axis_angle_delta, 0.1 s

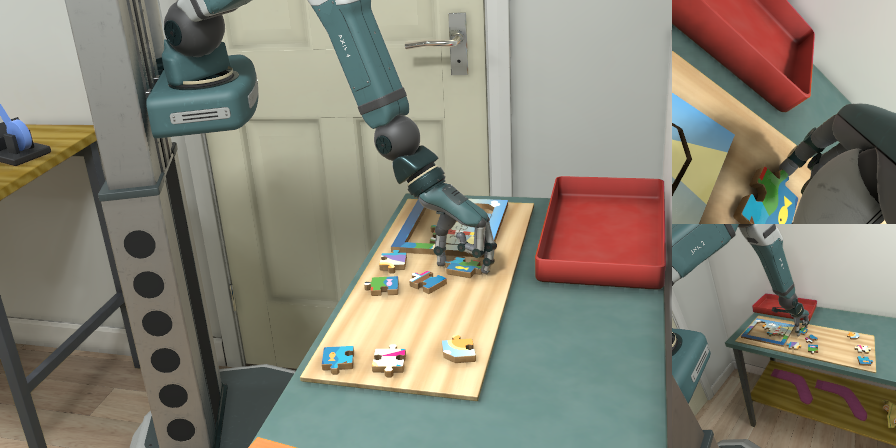R 499 -402 25, -4 -10 -99, 81 -58 2, 45, tips 14 4 124, 15 83 126, 7 44 70. Camera 304 -1659 699, -1 91 -42, 99 -4 -10

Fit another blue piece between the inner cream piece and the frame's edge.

position: 0.0 -0.1 0.0; rotation: 0.43 -0.41 -0.81 21.0; gripper: 3.0; thumb: 0.1 0.3 0.1; index: 0.0 -0.3 0.0; middle: 0.0 0.0 0.0
